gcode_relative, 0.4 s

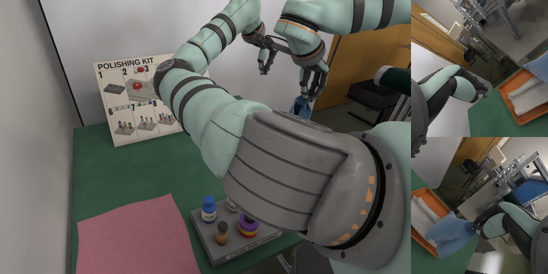R 445 97 274, 0 0 -100, 54 -84 0, 0, tips 15 37 102, 18 49 105, 3 43 105. L 617 185 274, 6 1 -100, -59 81 -2, 0, tips 12 -33 104, 18 -40 105, 3 -40 104. Base. Camera -116 297 532, 81 8 -58, 10 -100 0

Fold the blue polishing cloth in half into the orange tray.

T1 G91 G1 X1.2 Y-0.9 Z3.5
T2 G91 G1 X1.8 Y-0.1 Z0.1 A0.0 B0.0 C0.0 S11.3
T2 M100 (thumb) 0.0 15.2 2.0
T2 M100 (index) 1.9 -14.2 3.1
T2 M100 (middle) 0.0 -14.2 2.1
